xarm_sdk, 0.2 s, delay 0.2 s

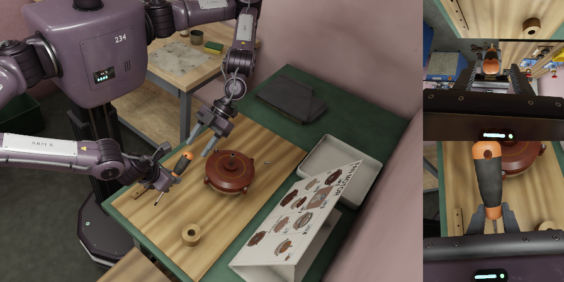R 419 -8 159, -1 67 -74, 100 0 -1, 26. L 423 83 234, 0 -69 -73, 100 -1 1, 55. Base. Camera 865 -372 924, -45 53 -72, 70 71 8
right.set_servo_cartesian([418.8, -7.7, 158.9, -179.3, -41.8, 89.5])
right.set_gripper_position(200)
left.set_servo_cartesian([422.7, 83.3, 233.5, 179.0, 43.5, 88.5])
left.set_gripper_position(427)
base.move(0.0, 0.0, 0.0)

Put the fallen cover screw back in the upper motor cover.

right.set_servo_cartesian([419.4, -7.5, 158.8, -179.4, -41.9, 89.6])
right.set_gripper_position(0)
left.set_servo_cartesian([445.5, 167.2, 223.3, 178.0, 25.0, 81.4])
base.move(0.0, -0.1, 0.0)
